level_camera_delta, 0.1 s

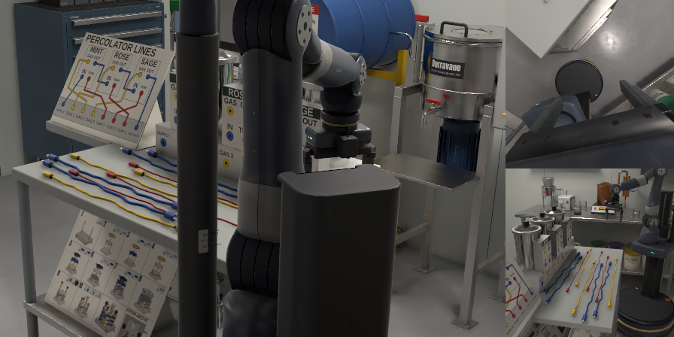R 166 524 1432, 0 100 0, 94 0 35, 110. Base. Camera 703, 1 32 95, 100 -2 0

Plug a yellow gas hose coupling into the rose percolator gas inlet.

R501501501500500500500 B503528489
